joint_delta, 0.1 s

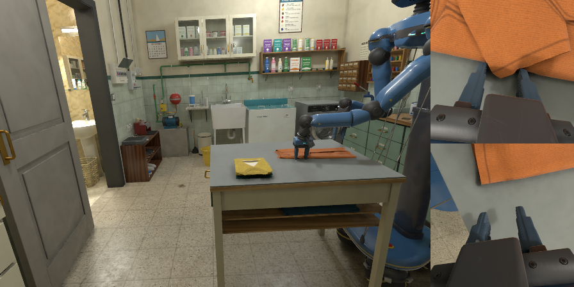R joints -16 -21 131 5 -98 -73, 324 -126 892, 17 14 -98, 98 0 17, 40. L joints -8 34 53 14 -85 -84, 625 89 840, 0 -24 -97, -100 0 0, 46. Torso joints 725. Base. Camera 1032 1379 1298, 7 -96 -27, -100 -6 -5

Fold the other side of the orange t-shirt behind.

L500500501500499500494 B500500500
